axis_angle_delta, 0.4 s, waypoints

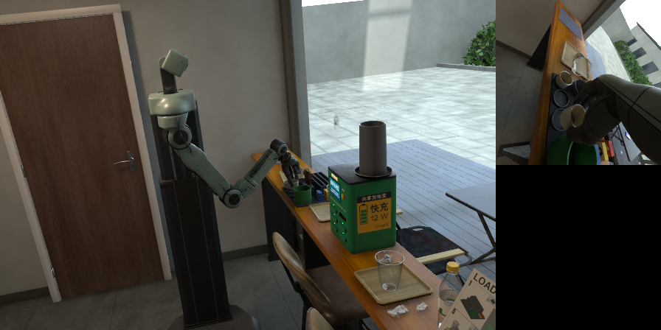R -123 568 98, 11 17 -98, -87 50 -1, 48, tips 19 20 148, 31 87 149, 9 88 150, -13 51 69. Base. Camera 1877 29 881, -94 14 -31, 18 98 -11

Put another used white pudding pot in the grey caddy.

position: -0.2 0.6 -2.6; rotation: 0.59 0.19 0.78 0.8; gripper: 3.3; thumb: 0.1 0.7 -0.1; index: 0.0 -0.3 0.0; middle: 0.0 -0.4 -0.1; ring: 0.0 0.0 0.0
base: 0.0 0.0 0.0
